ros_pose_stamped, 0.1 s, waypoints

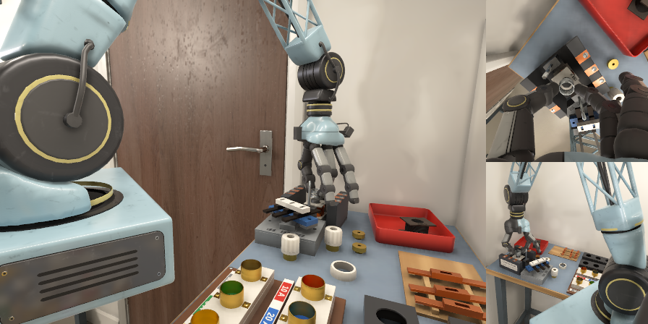R 596 57 90, -1 -2 -100, -26 -96 2, 26, tips 0 -26 176, 30 101 173, 0 23 178, -30 100 173. Camera 88 -397 264, 53 83 -17, 84 -54 0
pose: {position: {x: 0.5965, y: 0.0568, z: 0.0902}, orientation: {x: 0.991, y: -0.133, z: -0.001, w: 0.011}}
gripper: {position: 0.0262}
thumb: {thumb_x: 0.0000, thumb_y: -0.0265, thumb_z: 0.1757}
index: {index_x: 0.0303, index_y: 0.1008, index_z: 0.1735}
middle: {middle_x: 0.0000, middle_y: 0.0231, middle_z: 0.1782}
ring: {ring_x: -0.0303, ring_y: 0.1003, ring_z: 0.1731}

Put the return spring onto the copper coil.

pose: {position: {x: 0.5950, y: 0.0573, z: 0.0804}, orientation: {x: 0.991, y: -0.137, z: -0.002, w: 0.010}}
gripper: {position: 0.0125}
thumb: {thumb_x: 0.0000, thumb_y: -0.0213, thumb_z: 0.1748}
index: {index_x: 0.0303, index_y: 0.1005, index_z: 0.1736}
middle: {middle_x: 0.0000, middle_y: 0.0152, middle_z: 0.1760}
ring: {ring_x: -0.0303, ring_y: 0.1000, ring_z: 0.1733}
